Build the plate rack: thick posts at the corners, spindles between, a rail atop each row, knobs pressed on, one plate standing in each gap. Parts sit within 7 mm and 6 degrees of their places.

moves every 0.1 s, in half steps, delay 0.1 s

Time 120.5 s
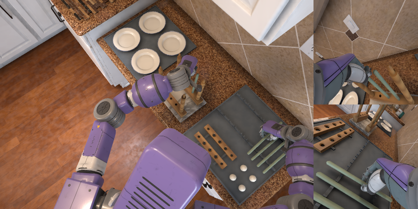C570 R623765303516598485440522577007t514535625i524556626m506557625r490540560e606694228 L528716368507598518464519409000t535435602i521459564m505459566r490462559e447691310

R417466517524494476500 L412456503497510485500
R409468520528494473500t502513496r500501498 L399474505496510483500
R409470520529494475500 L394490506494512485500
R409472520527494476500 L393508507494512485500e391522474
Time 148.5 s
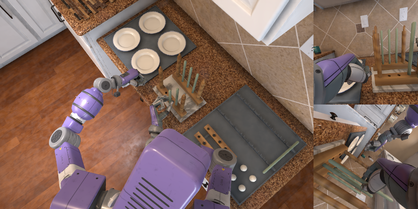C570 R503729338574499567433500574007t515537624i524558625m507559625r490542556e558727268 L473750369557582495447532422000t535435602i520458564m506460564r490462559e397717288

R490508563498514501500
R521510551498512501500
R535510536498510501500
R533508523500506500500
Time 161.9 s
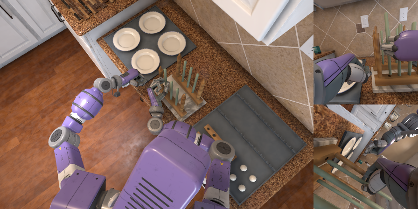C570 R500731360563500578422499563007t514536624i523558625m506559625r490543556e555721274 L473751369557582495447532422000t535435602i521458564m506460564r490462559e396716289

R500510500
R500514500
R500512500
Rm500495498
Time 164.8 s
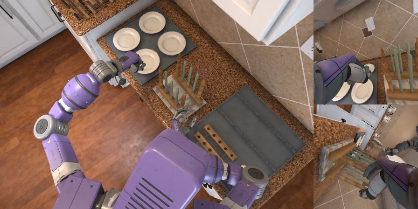C570 R530735322569512571429493570041t515519624i524575625m506575626r490541566e584722250 L473715371533594509455524414000t535435602i521458564m506460564r490462559e393694296

R554500514490520534500 L545472481504492512500
R555500515490520534500 L549472480504492512500
R553500516490518534500 L549474480501492512500
R555498515491518533500 L549474480501492512500
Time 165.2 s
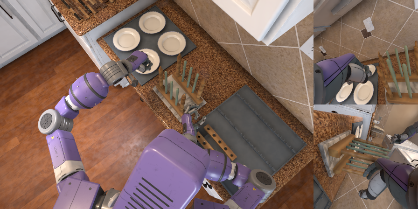C570 R541736324573535559444483581041t515519624i524575625m506575626r490541566e588719247 L482708368524596513458522412000t535435602i521458564m506460564r490462559e399691301

R555498515491520533500 L549478480504492512500
R555498515490520534500 L551484479504492512500
R554502514489518532500e522474489 L549494480501492512500
R554506514490518531500e521474488 L549500480502492510500
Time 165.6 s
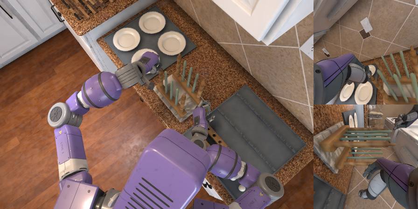C570 R553737327569556545461477589041t515519624i524575625m506575626r490541566e593715243 L492704363515598516461521410000t535435602i521458564m506460564r490462559e409687306

R551514513491520533500 L542504483502494510500
R548518513491520533500 L530502486503496508500
R546526514490518534500 L515502494
R548528513490518534500 L506500498
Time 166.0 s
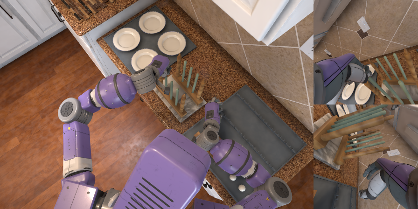C570 R563740329559574531479476595041t515519624i524575625m506575626r490541566e596711241 L500704360507598518464519409000t535435602i521458564m506460564r490462559e418686309

R548530513491520533500
R548530513491520533500
R548530513491518533500
R548530513490518534500
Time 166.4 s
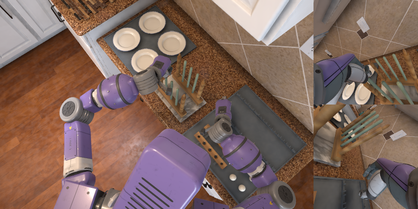C570 R572747331542589519498480598041t515519624i524575625m506575626r490541566e598710238 L501704360507598518464520409000t535435602i521458564m506460564r490462559e419686310

R545532512491520533500
R547532511491520533500
R547532511491518533500
R546530509490518531500e502492506
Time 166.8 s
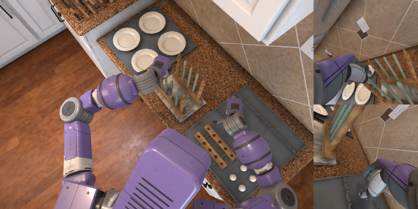C570 R582754334520598507516489598041t515519624i524575625m506575626r490541566e599709237 L501704360507598518464520409000t535435602i521458564m506460564r490462559e419686309

R539526510491516526500
R529518506495510518500
R514510502499504508500
R506504501500502503500
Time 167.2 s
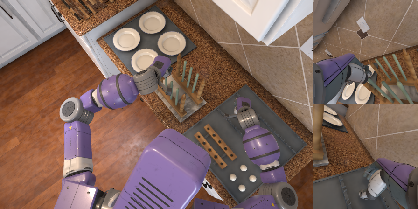C570 R589759335502600500528499596041t515519624i524575625m506575626r490541566e599708238 L501704360507598518464519409000t535435602i521458564m506460564r490462559e419686309

hold
hold
R500500500500500500500 L500512500
L499526498497500500500e493506497
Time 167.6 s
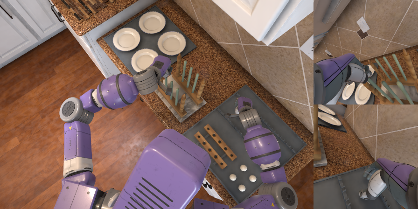C570 R589760335501600500529500596041t515519624i524575625m506575626r490541566e599709238 L501704360507598518464519409000t535435602i521458564m506460564r490462559e419686309

L497540500
L497546500
L499550498
L502550499
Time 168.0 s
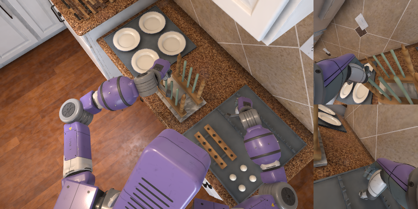C570 R589760335500600500529500596041t515519624i524575625m506575626r490541566e598709238 L500712359507598517464518408000t535435602i521458564m506460564r490462559e418689309

L502556499
L500560500
L500554500
L500544500
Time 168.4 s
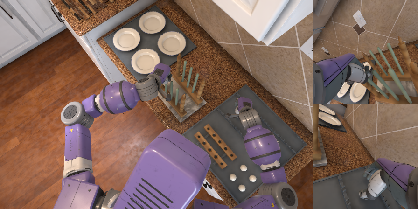C570 R589760335500600500529500596041t515519624i524575625m506575626r490541566e598709238 L501720359507598518464519409000t535435602i521458563m506460564r490462559e417694308

L497544500i500501501m499500500
L497540500m499500501
L497524502e501498502
L497504502
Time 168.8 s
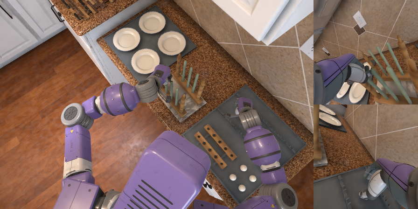C570 R589760335500600500529500596041t515519624i524575625m506575626r490541566e598709238 L501720359509598520464521409000t535435602i521457562m505459563r490462559e417695307

L492472503i500501502
L482442503498502501500i500501502
L456434507500510500500i500500501
L429454511500516500500i500499500
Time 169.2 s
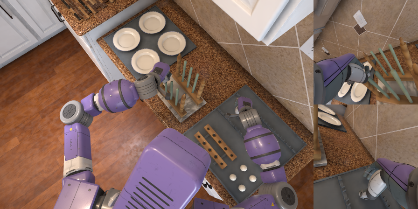C570 R590760336500600500529500596041t515519624i524575625m506575626r490541566e599709238 L499715360507598517464519409000t535435602i521459564m505460564r490462559e416691308

L411472516500520500500e418482470
L403482519500522500500m501500500
L398482518500522500500
L399486517500522500500
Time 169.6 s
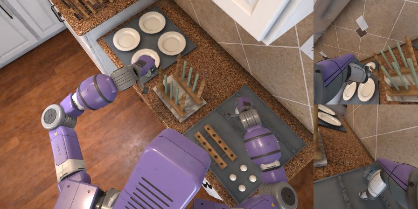C570 R589760335500600500529500596041t515519624i524575625m506575626r490541566e599709238 L482707363509598517451519415000t535435602i521458563m505460564r490462559e400687302

L399484517500522500500
L401484519500522500500
L422488514500518500500
L445492509500512500500
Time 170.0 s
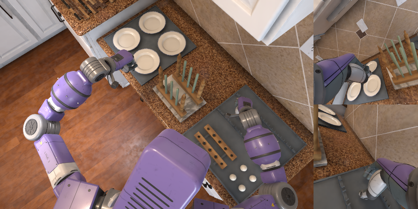C570 R589760335500600500529500596041t515519624i524575625m506575626r490541566e599709238 L461704366512598515439519423000t535435602i521458563m506460564r490462559e387686294

L473496504
hold
hold
L501500502
hold
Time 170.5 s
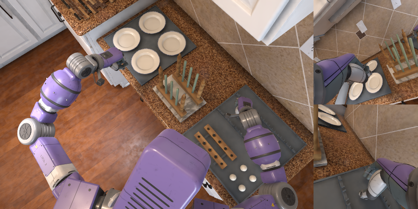C570 R590760335500600500529500596041t515519624i524575625m506575626r490541566e599709238 L454703367513598514435519427000t535435602i521458563m506460564r490462559e384685291

B501503497
B502509491
B503515484
B505521478
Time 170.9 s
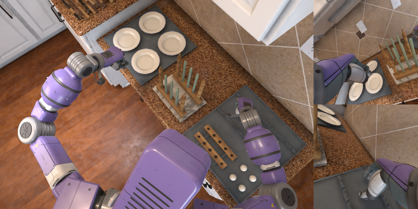C570 R590760335500600500530500595041t515519624i524575625m506575626r490541566e597709238 L454702368513598514434519428000t535435602i521458563m506460564r490462559e384685293

R497500500 B506526473
B507531468
B508533466
B509535463
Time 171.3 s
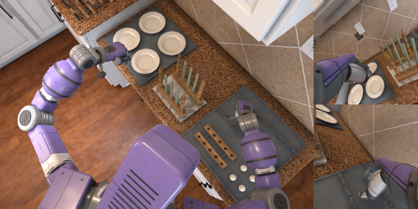C570 R589760331500600500537500593041t515519624i524575625m506575626r490541566e590709233 L457703374514598513429519433000t535435602i521458563m506460564r490462559e381685305

L499502501 B509535463
B509535463
B509534464
B508532467
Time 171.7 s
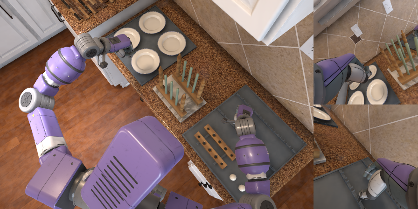C570 R588760325500600500547500588041t515519624i524575625m506575626r490541566e578709228 L461703383515598512422519441000t535435602i521458563m506460564r490462559e379685322

B507528470
B505523475
B504517481
B503512487
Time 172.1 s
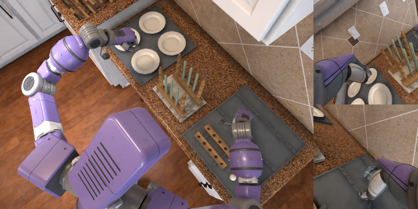C570 R587760321501600500554500584041t515519624i524575625m506575626r490541566e569709225 L466703390516598510417519448000t535435602i521458563m506460564r490462559e378685336

B501506494
B500504497
B499506494
B499512488
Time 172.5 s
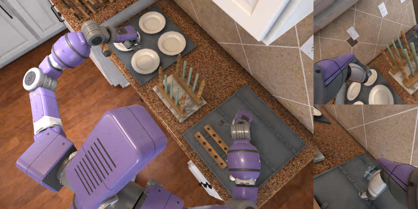C570 R587760319500600500557500582041t515519624i524575625m506575626r490541566e566709224 L467703392516598510415519450000t535435602i521458563m506460564r490462559e378685340

B498519481
B498525476
B498530471
B498533468
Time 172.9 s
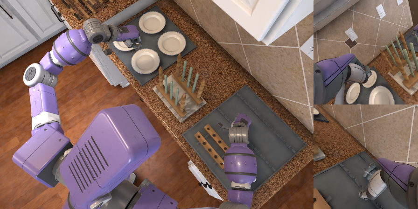C570 R585760315500600500561500580041t515519624i524575625m506575626r490541566e559709221 L469703393517598509413519455000t535435602i521458563m506460564r490462559e377685346

B497535466
B497536464
B498537463
B498536464
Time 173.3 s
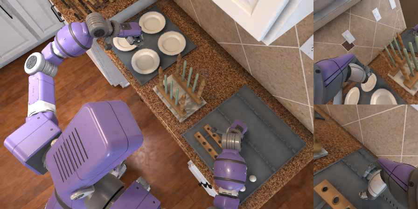C570 R579760307500600500568500573041t515519624i524575625m506575626r490541566e544709216 L472703396518598507409519463000t535435602i521458563m506460564r490462559e376685359

B498533467
B498530470
B498528472
B498523477
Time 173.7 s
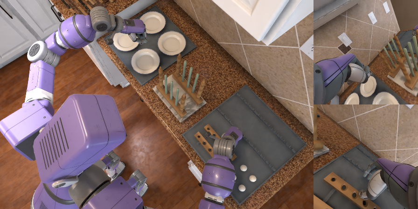C570 R573760300500600500575500566041t515519624i524575625m506575626r490541566e529709213 L475703399518598505406519473000t535435602i521458563m506460564r490462559e376685372

B498517483
B499511489
hold
hold
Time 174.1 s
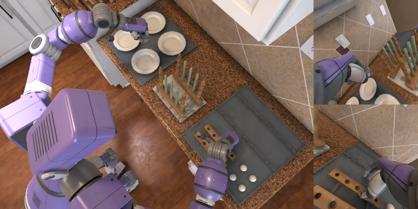C570 R569760296501600500579500562041t515519624i524575625m506575626r490541566e521709211 L477703401519598504404519478000t535435602i521458563m506460564r490462559e377685379

hold
hold
hold
R497506501
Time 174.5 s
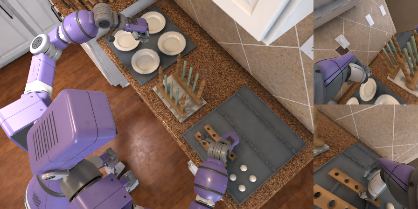C570 R570760296500600500579500562041t515519624i524575625m506575626r490541566e521709211 L477703401519598504404519478000t535435602i521458563m506460564r490462559e377685379

R497516501
R497526501
R497532501
R496536501
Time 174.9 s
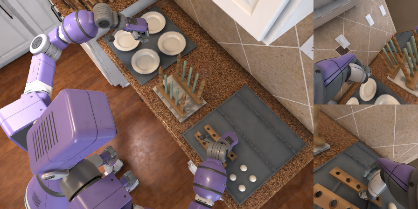C570 R569763296500600500579500562041t515519624i524575625m506575626r490541566e520710212 L477703401519598504404519478000t535435602i521458563m506460564r490462559e377685379

R495536502
R495528502
R497522501
R500510500500502500500
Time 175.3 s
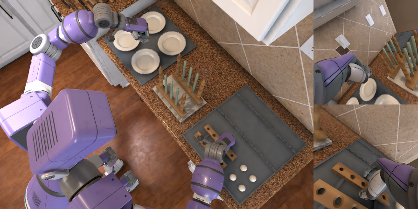C570 R568770297500600500579500562041t515519624i524575625m506575626r490541566e519713213 L477703401519598504404519478000t535435602i521458563m506460564r490462559e377685379

hold
R500500500
Rt500504500i500497500m500496500
Rt500506500i500495500m500494500
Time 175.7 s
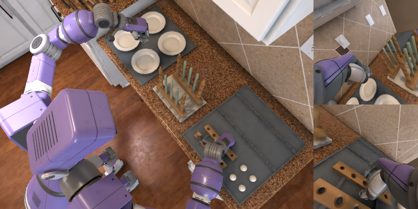C570 R568771297500600500579500561041t515519624i524575625m506575626r490541566e519713213 L477703401519598504404519478000t535435602i521458563m506460564r490462559e377685379

Ri500495500
Rt500504500i500495500m500494500
Rt500504500i500495500m500494500
Ri500495500m500494499
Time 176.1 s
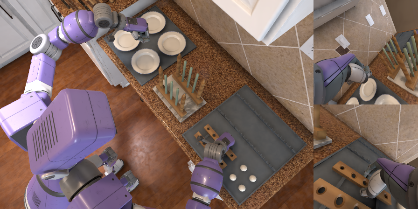C570 R568771297500600500579500561029t515525624i524569625m506568626r490541566e519713213 L477703401519598504404519478000t535435602i521458563m506460564r490462559e377685379

Rt500499500i500495500m500499499
Rt500504499i500499500m500497499
Rt501509498i499498499m500496498r500500499
Rt501514497i499497498m500494498r500500497
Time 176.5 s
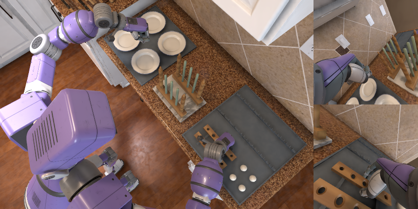C570 R568771297500600500579500561027t515524624i524566626m506566626r490541566e519713213 L477703401519598504404519478000t535435602i521458563m506460564r490462559e377685379

R500498500i499495498
R500488500r500500497
R499472502m499494498r500500497
R501452504
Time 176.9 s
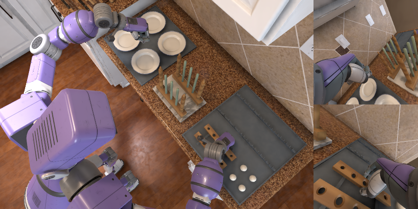C570 R568770297500600500579500561026t515526624i524566625m507566625r490541562e519713213 L477703401519598504404519478000t535435602i521458563m506460564r490462559e377685379

R501434509r500500497
R502418520
R503406533m500494498r500501497
R504398542e522468540
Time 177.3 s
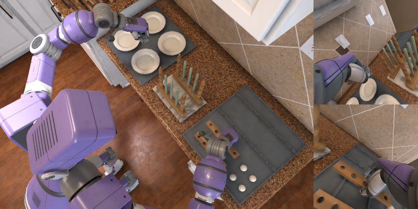C570 R568755300501600500579500561026t515526624i524566625m506566625r490541559e521709213 L477703401519598504404519478000t535435602i521458563m506460564r490462559e377685379

R502400541e521464542
R505398540r500501499
R504398542
R502400541
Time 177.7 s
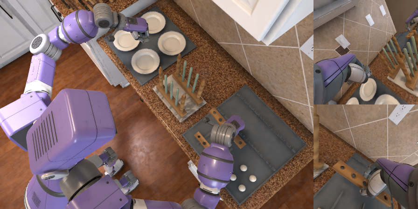C570 R569734308500600500579500561026t515526624i524566625m506566625r490542557e525702222 L477703401519598504404519478000t535435602i521458563m506460564r490462559e377685379

R502398541
R502400543
R497410545
R481430553
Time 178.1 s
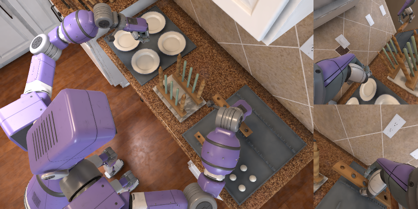C570 R570713317500600500579500561026t515526624i524566625m506566625r490542557e528694235 L477703401519598504404519478000t535435602i521458563m506460564r490462559e377685379

R467450563
R451470574e491478561
R438486578e488484564
R433496580e482490568
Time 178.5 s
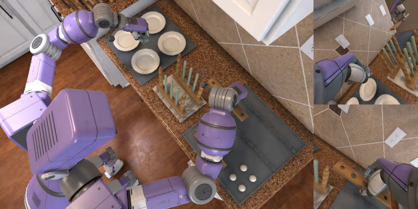C570 R562703331500600500579500561026t515526624i524566625m506566625r490542557e527688248 L477703401519598504404519478000t535435602i521458563m506460564r490462559e377685379

R429500585e476492574
R430500583e472490573
R428502585
R434502578
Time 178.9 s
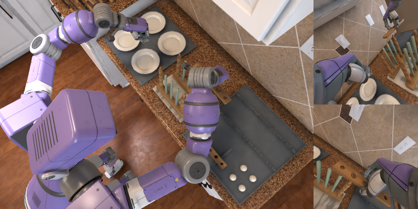C570 R547703349500600500579500561026t515526624i524566625m506566625r490542557e522686263 L477703401519598504404519478000t535435602i521458563m506460564r490462559e377685379

R437504577
R444510569
R453512560
R465510545
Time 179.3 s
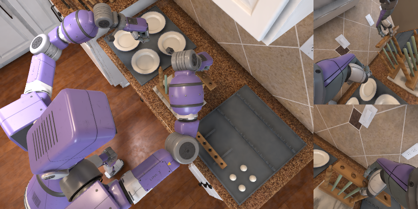C570 R534705364500600499579500561026t515526624i524566625m506566625r490542557e514684278 L477703401519598504404519478000t535435602i521458563m506460564r490462559e377685379

R477508530
R488506515t499512497r500501499
hold
hold
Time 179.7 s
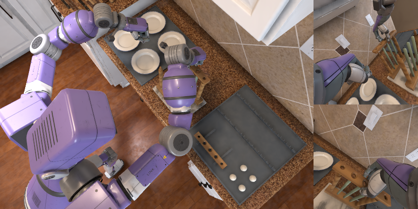C570 R530706370500600500579500561025t514526624i524566625m506566625r490543556e509683284 L477703401519598504404519478000t535435602i521458563m506460564r490462559e377685379

hold
hold
hold
R501500503498500499500
R502502505497500497500
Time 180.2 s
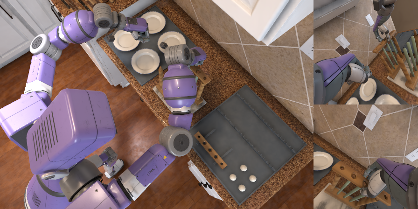C570 R530706370500600500579500561025t514526624i524566625m506566625r490543556e509684284 L477703401519598504404519478000t535435602i521458563m506460564r490462559e377685379

R501506504
R500512500
R499518497
R499524496
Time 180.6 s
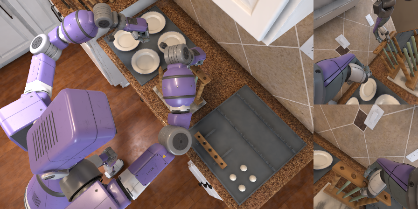C570 R530708370502600498579500561025t514526624i524566625m506566625r490543556e509684284 L477703401519598504404519478000t535435602i521458563m506460564r490462559e377685379

R501528496t501512497
R501528498
R501524496e505510493
R502516494e507504492
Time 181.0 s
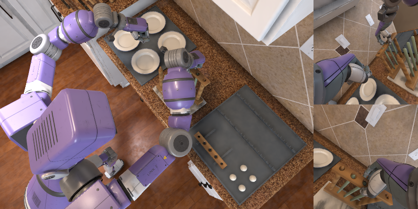C570 R530714370502600498579500561025t514526624i524566625m506566625r490543556e509687283 L477703401519598504404519478000t535435602i521458563m506460564r490462559e377685379

R504508495
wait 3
R501502498
Rt501509498i500496499m500495499
Rt500503500i500499500m500498500
Rt500499500i500501500m500501500
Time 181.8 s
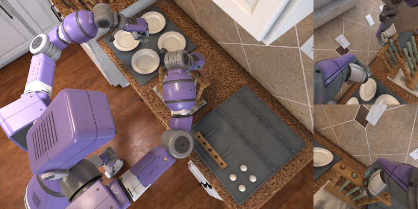C570 R530715369502600499579499561026t515526624i524567625m506567626r490543556e510688282 L477703401519598504404519478000t535435602i521458563m506460564r490462559e377685379

Rt500499500i500501500
Rt500498500i500502500m500502500
Rt500498500i500502500m500502500
R500498500t500497500i500503500m500503500
Rt500498500m500504500r500499502
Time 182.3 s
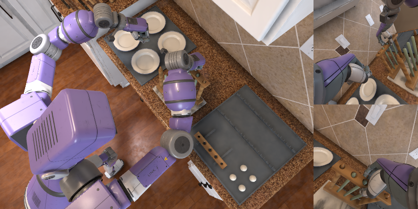C570 R530715369502600498579500561031t514523624i524569625m506569626r490543556e510688282 L477703401519598504404519478000t535435602i521458563m506460564r490462559e377685379

Rm500503499r500499505
Ri500501500r500499505
R500498500r500499505
R500484500r500499505
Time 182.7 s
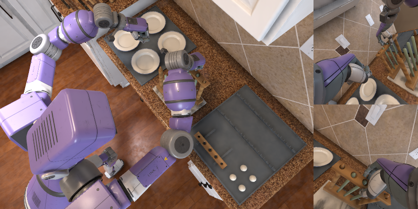C570 R531715369502600498579500561035t514522624i524571625m506573625r490542560e510688282 L477703401519598504404519478000t535435602i521458563m506460564r490462559e377685379

R503470497r500499504
R516464480r500499503
R532468458
R549482435
